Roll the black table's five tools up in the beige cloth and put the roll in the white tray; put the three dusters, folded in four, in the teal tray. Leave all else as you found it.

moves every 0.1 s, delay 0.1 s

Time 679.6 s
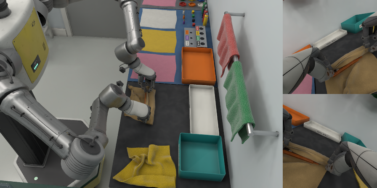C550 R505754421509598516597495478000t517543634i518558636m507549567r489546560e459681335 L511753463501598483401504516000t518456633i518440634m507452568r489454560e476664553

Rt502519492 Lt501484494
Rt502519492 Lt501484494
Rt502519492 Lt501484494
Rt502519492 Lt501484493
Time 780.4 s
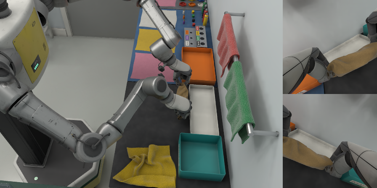C550 R550743418507599509597496476000t517538634i518553634m507549568r489546561e457708359 L555743461504599490400504504000t517459634i518442634m507451567r489453560e486653533

R520500497t503528488 L520500497t503474489
R521499497t503528488e511489509 L520499497t503474489
R520499496t503528488 L520499497t503474488
R520499497t503528488 L521499497t503474488
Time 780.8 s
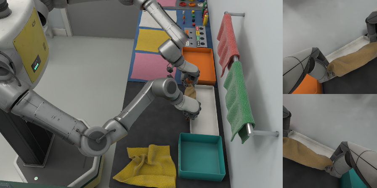C550 R560743417507599509597496476000t517538634i518553634m507549568r489546561e462704362 L565743459504599490400504504000t517459634i518442634m507451567r489453560e488656527

R520500497t503528488 L520500497t503474488
R520499498t503528488 L519500498t503474488
R518499497t503528488 L517500498t503474489
R513499498t503528488 L512499498t503474489
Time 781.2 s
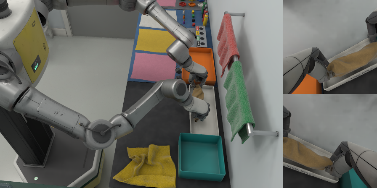C550 R569744416507599509597496476000t517538634i518553634m507549568r489546561e465700367 L573744458503599490400504504000t517459634i518442634m507451567r489453560e488660521

R506499499t503528488 L506499499t503474488
R501498499t503528488 L502498499t503474488
Rt503528488 Lt503474488
Rt503528488 L498498500500500499500t503474488
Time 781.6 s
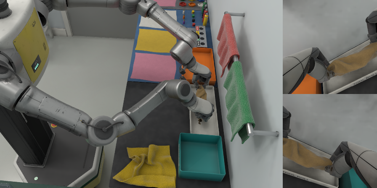C550 R571744415507599509597495476000t517538634i518553634m507549568r489546561e466699368 L576744458504599490400504504000t517459634i518442634m507451567r489453560e489661519

R499499500t503528488 Lt503474489
Rt503528488 Lt503474489
Rt503528488 Lt503474488
Rt503528488 Lt503474488
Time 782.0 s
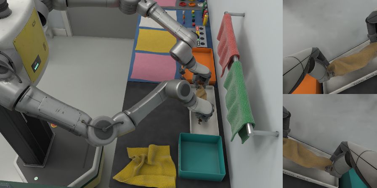C550 R571744416507599509597495476000t517538634i518553634m507549568r489546561e466699369 L576744458505599490400505504000t517459634i518442634m507451567r489453560e489661520

Rt503528488 Lt503474488
Rt503528488 L497498500t503474488
Rt503528488 Lt503474489
Rt503528488 L498498500t503474489
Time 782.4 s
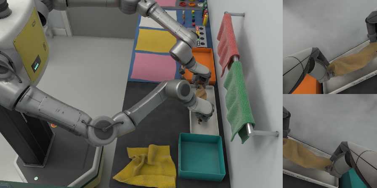C550 R571744416507599509597495476000t517538634i518553634m507549568r489546561e466699369 L575744458505599490400505504000t517459634i518442634m507451567r489453560e489661520

Rt503528488 Lt503474488
Rt503528488 Lt503474488
Rt503528488 Lt503474488
Rt503528488 Lt503474488
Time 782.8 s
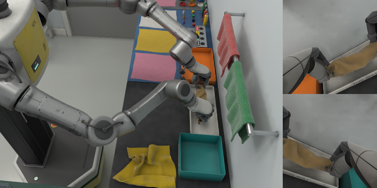C550 R571744415507599509597495476000t517538634i518553634m507549568r489546561e466699369 L575744458505599490400505504000t517459634i518442634m507451567r489453560e489661520

Rt503528488 Lt503474489
Rt503528488 Lt503474489
Rt503528488 Lt503474488
Rt503528488 Lt503474488
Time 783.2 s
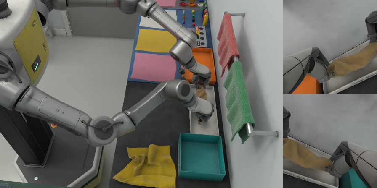C550 R571744416507599509597495476000t517538634i518553634m507549568r489546561e466699369 L575744458505599490400505504000t517459634i518442634m507451567r489453560e489661520

Rt503528488 Lt503474488
Rt503528488 Lt503474488
Rt503528488 Lt503474489
Rt503528488 Lt503474489
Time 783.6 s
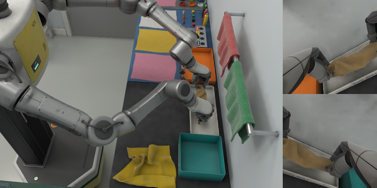C550 R571744416507599509597495476000t517538634i518553634m507549568r489546561e466699369 L575744458505599490400505504000t517459634i518442634m507451567r489453560e489661520

R499499500t503528488 L498499500t503474488
R499500500t503528488 L498500500t503474488
R499502500t503528488 L498502500t503474488
R499505500t503528488 L499505500t503474488
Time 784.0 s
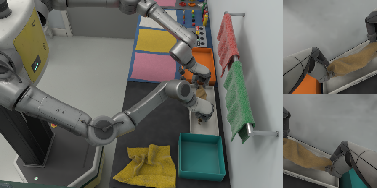C550 R571745416507599509597495476000t517538634i518553634m507549568r489546561e466699369 L575745458505599490400505504000t517459634i518442634m507451567r489453560e488661520

R499507499t503528488 L499507500t503474489
R499508499t503528488 L499508500t503474489
R499508500t503528488 L499508500t503474488
R499508500t503528488 L498508500t503474488
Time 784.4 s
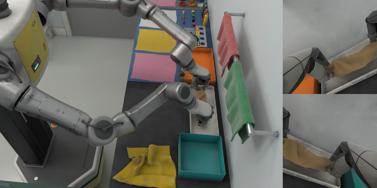C550 R571748415507599509597495476000t517538634i518553634m507549568r489546561e466701370 L576748458504599490400505504000t517459634i518442634m507451567r489453560e488664518

R499508500t503528488 L498507500t503474488
R500507500t503528488 L500506500t503474488
R501506500t503528488 L501505500t503474489
R502504499t503528488 L501504500t503474489
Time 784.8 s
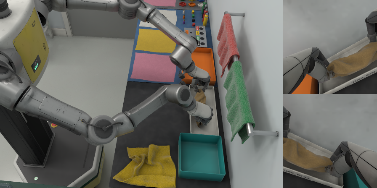C550 R572752415507599509597495476000t517538634i518553634m507549568r489546561e465702372 L576752458504599490400505504000t517459634i518442634m507451567r489453560e488667517

R502503500t503528488 L502503500t503474489
R503502500t503528488 L502503499t503474488
R503502500t503528488 L503502499t503474488
R503502499t503528488 L503502499t503474488
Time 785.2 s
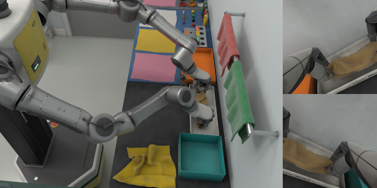C550 R573753415507599509597495476000t517538634i518553634m507549568r489546561e466702373 L578753458504599490400505504000t517459634i518442634m507451567r489453560e488669515

R503502499t503528488 L503502500t503474488
R504502500t503528488 L502502499t503474488
R504502500500500500500t503528488 L503502499500500500500t503474489
R503502499500500501500t503528488 L503502500500500501500t503474489
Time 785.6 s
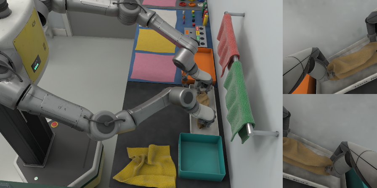C550 R576755415507599509597495476000t517538634i518553634m507549568r489546561e467700376 L580755458504599490400505504000t517459634i518442634m507451567r489453560e488672512

R503502500500500502500t503528488 L502502500500500502500t503474488
R503501500501500502500t503528488 L502501499500500502500t503474488
R503501500501500502500t503528488 L503500499t503474488
R502501499t503528488 L502501499500500501500t503474488
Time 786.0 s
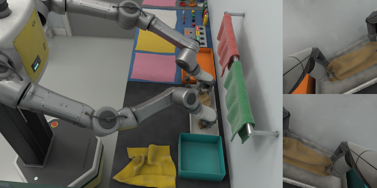C550 R577756415504599510597499476000t517538634i518553634m507549568r489546561e469698379 L582756457501599490400501504000t517459634i518442634m507451567r489453560e487675508

R501500500500500501500t503528488 Lt503474489
R500500500t503528488 L498500500t503474489
Rt503529488 L498499500500500500500t503474489
Rt503528488 Lt503474488
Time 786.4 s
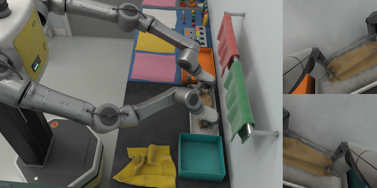C550 R578757415503599510597500476000t517538634i518553634m507549568r489546561e469697381 L583756457500599490400501504000t517459634i518442634m507451567r489453560e487676506

Rt503528488 Lt503474488
Rt503528488 Lt503474488
Rt503528488 Lt503474488
Rt503528488 Lt503474489
Rt503528488 Lt503474489
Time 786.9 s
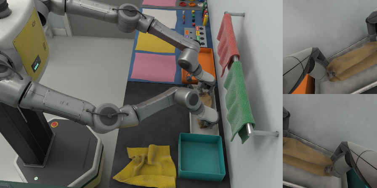C550 R578757415503599510597500476000t517538634i518553634m507549568r489546561e469697381 L583757457500599490400500504000t517459634i518442634m507451567r489453560e487676506

Rt503528488 Lt503474489
Rt503525490i504480490m500499501 Lt502477490i504520490m500500501r500501501
Rt500509496i501497497m500499505r500499504 Lt500493496i501504497m500501505r500502504
Rt498491500i498518501m499500507r500497507 Lt498512500i499486501m500502510r500501507
Rt498484500i498525501m499499510r500498507 Lt497518501i498480502m500501507r500502509
Rt497481501i498526501r500499506 Lt496521502i498478502r500502507
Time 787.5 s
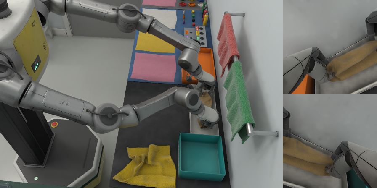C550 R578757415503599510597500476008t516533633i517567635m507548575r489544567e469697381 L583757457500599490400500504008t516467633i517431635m507453576r489455567e487676505

Rt498489501i499513501r500500505 Lt498512501i499489501m500500502
Rt499497500i499503500m500500502r500500503 Lt499503500i500497500
Ri500498500 Li500501500m499500504
hold
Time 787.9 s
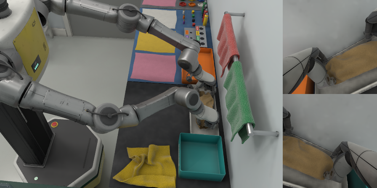C550 R578757415503599510597500476025t514522634i516580635m506547580r489544571e469697381 L583757457500599490400500504025t514478634i516420636m507453578r489457571e487676506

hold
Lm500500501
hold
Rt500505499i500495499m500500499r500500499
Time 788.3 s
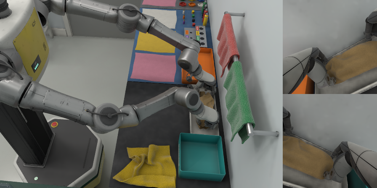C550 R578757415503599510597500476024t514522634i517579635m507547580r489544571e469697381 L583757457500599490400500504024t514477634i516420636m507453580r489457571e487676506

Rt501509499i501491499m500500496r500500497
Rt501509499
Rt500505499m500500497r500500497
Rt500502500m500500497r500500497
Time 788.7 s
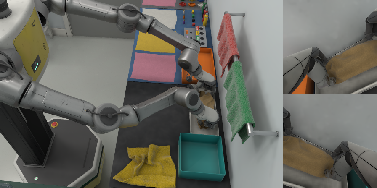C550 R578757415503599510597500476011t515531633i518571634m507547576r489544568e469697381 L583757457500599490400500504024t514477634i516420636m507453580r489457571e487676506

R497499500t499499500i499500500m500500497r500500497 L496498500
Rt499498501i499501501r500501498
hold
Ri500501501m500500502r500500501
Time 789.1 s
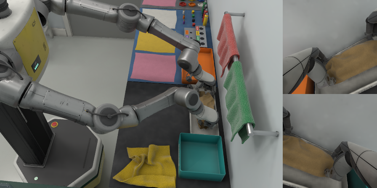C550 R578757415503599510597500476013t515530633i517572635m507547573r489544565e469698381 L583757457500599490400500504024t514477634i516420636m507453580r489457571e487676506

Rm500500503r500500502
Rm500500503r500500503
Rm500500503
R498498500
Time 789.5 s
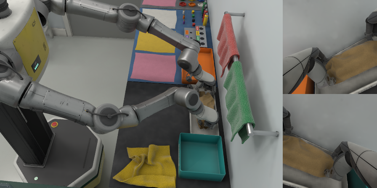C550 R578757415503599510597500476014t515529634i517572636m507547577r489544568e469698381 L583757457500599490400500504024t514477634i516420636m507453580r489457571e487676506

R497498500r500499501 L496498501
R497497498i499500500r500499501 L496496502t499503500i500498500
R496495496500500499500t499496501i499504500m500500502r500499502 L496495504
R496494494t498492501i499508500r500500502 L496494506500500499500
R496494493500500499500t499491500i500508500m500500502r500500502 L496493507500500498500
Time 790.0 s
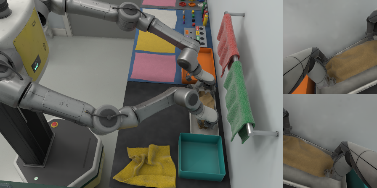C550 R577756414504599510597499476017t515527634i516574636m507547578r489543570e468698378 L582756458500599490400500504027t514480634i516419636m507453580r489457571e487675509

R496493493499500498500e500497492 L497491507500500498500
R495491494e499497490 L496490507
R494488493500500498500 L494488506499500498500
R492485494 L493485505
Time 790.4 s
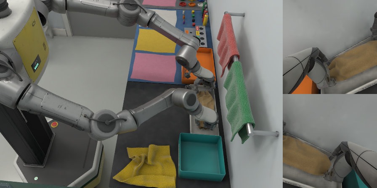C550 R576753411506599509597497476027t514520634i516581636m507547580r489543571e467699372 L581753461503599489400503504028t514480634i516418636m507453580r489457571e488670515

R491482495501500499500 L492482505499500499500
R490480496501500498500 L490481504499500499500
R490479495501500498500 L490479504499500498500
R490478496501500498500 L491479503499500498500
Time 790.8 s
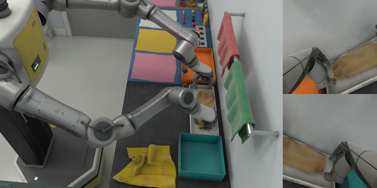C550 R573745409509599510597494476028t514520634i516581636m507547580r489543571e465699364 L579746463506599488400506504028t514480634i516418636m507453580r489457571e488663523

R491479496 L491481504499500499500
R491482496501500499500 L492482503499500499500
R493486497 L493486503
R495490498 L495491501
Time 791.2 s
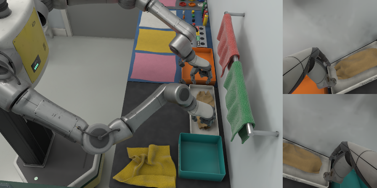C550 R569738407511599512597492475028t514520634i516581636m507547580r489543571e463699359 L576738465508599486400509504028t514480634i516418636m507453580r489457571e487657529

R497494499 L497495500
hold
R499499500500500499500
L498499500499500500500
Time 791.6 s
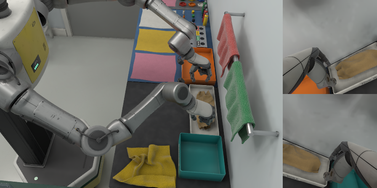C550 R569736407511599512597492475028t514520634i516581636m507547580r489543571e463699358 L576737465508599486400509504028t514480634i516418636m507453580r489457571e487656529

hold
hold
R496497499501499500500t500497500i500503500 L496496500500500499500t500499500i500501500
R493493498503499500500t499496500i500505500 L492491499501500498500
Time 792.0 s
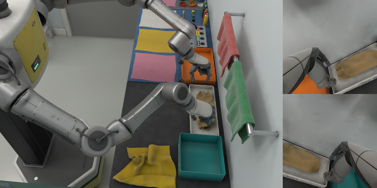C550 R569736407512599512597491475028t514520634i516581636m507547580r489543571e463699358 L575737465508599485400509504028t514480634i516418636m507453580r489457571e487656529

R485485495506498499500e493499482 L483480497501500497500
R478477491509498498500 L475471495502501495500
R472471488512497498500 L469464494502501494500
R469470488514496498500 L466462493502500494500e494469512
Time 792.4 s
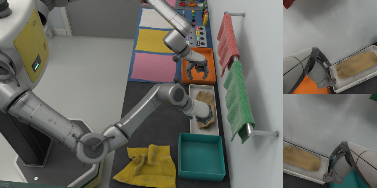C550 R562729405514597522597491477034t513516634i516586636m507547580r489543571e457700347 L568728464514598487401515504027t514479634i516419636m507453580r489457571e485646536

R470469489515496498500 L467460492503500494500
R473469489515497499500t500499500i500501500 L471459492503500493500
R478469489515497499500t499495500i500504500 L478458491502500493500
R483469490514497499500t499494500i500505500 L485457491502500493500
